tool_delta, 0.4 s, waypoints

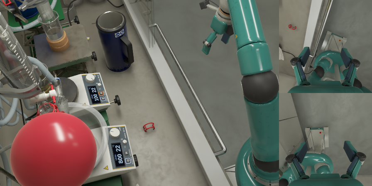R 611 856 904, 0 100 0, 95 0 31, 96. L 221 719 676, -11 99 -2, 80 10 59, 84. Camera 1026, -5 83 56, 100 6 0

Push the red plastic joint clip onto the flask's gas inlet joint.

R500500500 L523449548514509462493
